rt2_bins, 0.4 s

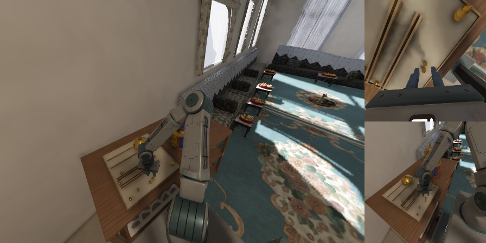R 396 -10 77, 0 0 -100, -79 -61 0, 30. Base. Camera -13 122 795, 58 -54 -61, -68 -74 1

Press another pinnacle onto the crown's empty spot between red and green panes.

0 128 128 109 128 128 128 185 128 128 128
